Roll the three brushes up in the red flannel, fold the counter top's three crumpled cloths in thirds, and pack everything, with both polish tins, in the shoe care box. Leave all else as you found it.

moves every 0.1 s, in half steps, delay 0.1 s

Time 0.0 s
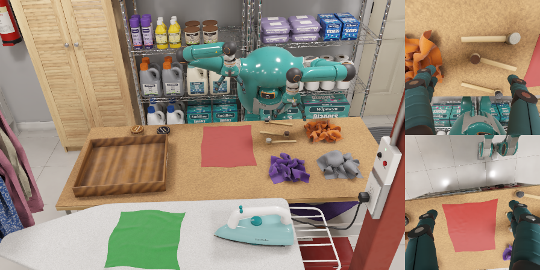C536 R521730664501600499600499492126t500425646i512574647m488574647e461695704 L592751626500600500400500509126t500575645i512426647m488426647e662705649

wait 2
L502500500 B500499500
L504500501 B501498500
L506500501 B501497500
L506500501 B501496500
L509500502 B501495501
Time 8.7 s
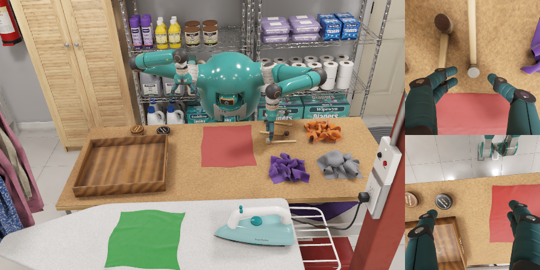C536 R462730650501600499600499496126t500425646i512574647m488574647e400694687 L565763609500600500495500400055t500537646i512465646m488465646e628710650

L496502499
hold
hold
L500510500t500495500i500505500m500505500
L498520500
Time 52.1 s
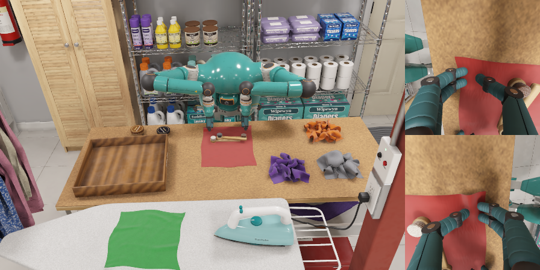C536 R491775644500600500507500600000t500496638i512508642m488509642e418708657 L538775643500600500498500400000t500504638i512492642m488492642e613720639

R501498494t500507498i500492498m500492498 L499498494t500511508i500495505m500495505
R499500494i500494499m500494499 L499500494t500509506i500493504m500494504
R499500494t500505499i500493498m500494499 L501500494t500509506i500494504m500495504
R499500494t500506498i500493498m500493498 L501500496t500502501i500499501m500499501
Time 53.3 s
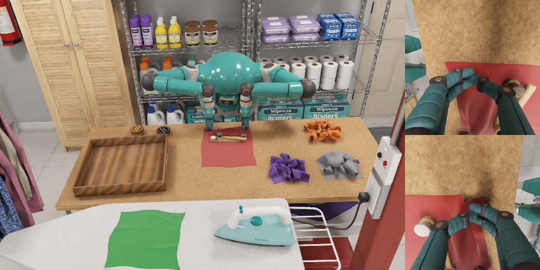C536 R491775642500600500507500600000t500501640i512502643m488503644e418707656 L538774641500600500498500400000t500505644i512494646m488495646e613720639

R500500500i500490495 L498502500t500497501i500503501m500503501
R500492500t500511494m500489495 L496494503t500496500i500504500m500504500
R500484500i500489495m500488495 L497488507t500506500i500496500m500495500
R500484500m500488494 L498490509t500514499i500488499m500488499
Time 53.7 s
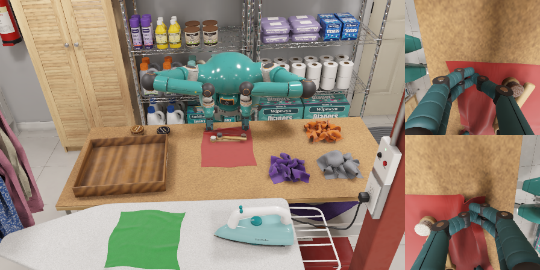C536 R491773642500600500507500600000t500502640i512501643m488503644e418707657 L538773641500600500498500400000t500504646i512495647m488496647e613719639

R500488500 L497496507t500520499i500485499m500483499
R500492500t500511494m500488494 L499498506t500521500i500478500m500478500
R500494498 L499500504
Le496494501
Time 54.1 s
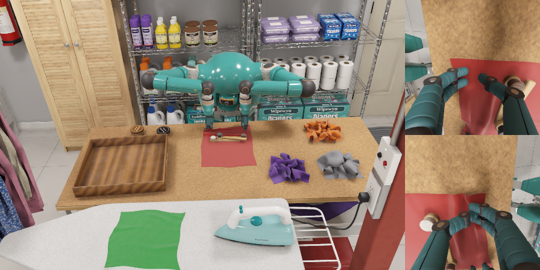C536 R491771642500600500507500600000t500502640i512501644m488503644e418706657 L538772642500600500498500400029t500525645i512478646m488478647e613719639

Ri500489494m500487493 L500500502
Rt500512493
L500500500
Rt500507496i500492496m500491496
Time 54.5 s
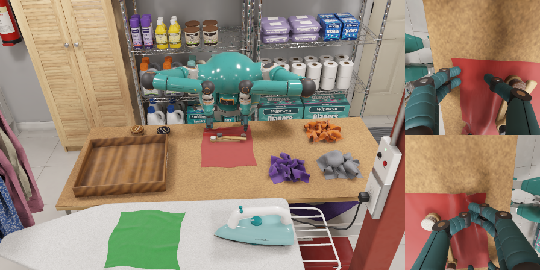C536 R491771642500600500507500600000t500501641i512502644m488503645e418706657 L538772643500600500498500400042t500530645i512471646m488471647e613718639

Rt500501499i500497499m500496498
Rt500495502i500502501m500501501 L500502500t500499500m500501500
Rt500493503i500504502m500503501 L500504502t500495499i500504499m500504499
Rt500493503i500504502 L501508504t500498500i500502500m500503500
Rm500502501 L501510504t500496499i500503499m500503499
Rt500494502i500504501 L501510504t500490498i500508499m500508499
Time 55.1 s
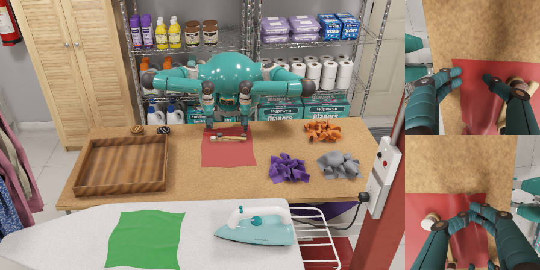C536 R491771642500600500507500600000t500499641i512503645m488505646e418706657 L538774643500600500498500400035t500526645i512473646m488474646e613719639

L501508504t500499500i500501500m500501500
Rt500494502i500504501 L500506502t500495499i500504500m500504499
L501506496t500502501i500499501m500499501
L501506494t500494499i500504500m500504500
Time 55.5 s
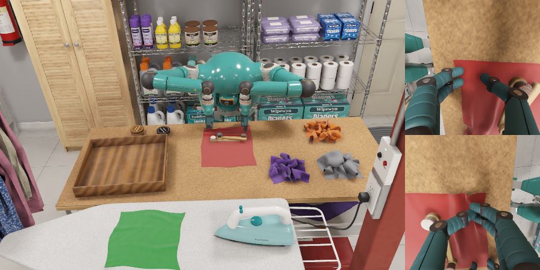C536 R491771642500600500507500600000t500495642i512505646m488506646e418706657 L538774644500600500498500400029t500522644i512476646m488476646e613719639

L501506494t500487496i500510498m500511498
Rt500506497i500495498m500495497 L501508494t500479492i500517495m500518495
Rt500515492i500488494m500488494 L500508492t500482493i500517495m500518495
Rt500519490i500484492m500485492 L500504492t500492498i500510498m500510498
